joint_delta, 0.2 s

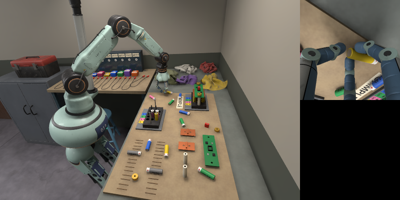R joints -42 40 92 -7 43 43, 395 373 892, 0 1 -100, 100 7 0, 19, tips 0 -17 147, 16 8 147, -16 8 147. Torso joints 288. Base. Camera 570 -714 1455, -22 84 -50, 97 20 -9

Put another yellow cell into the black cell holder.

R515510443534571453497t500500500i498500499m502499500
